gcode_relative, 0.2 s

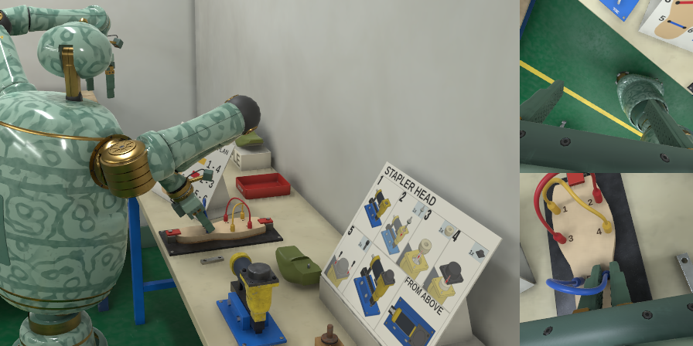R 426 -74 48, 50 -21 -84, -40 -92 0, 11. L 404 428 332, 0 0 -100, 0 -100 0, 110. Base. Camera -658 -1495 861, 62 70 -35, 75 -66 1

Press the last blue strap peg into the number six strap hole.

T1 G91 G1 X0.0 Y0.0 Z1.0 A0.0 B0.0 C0.0 S0.0
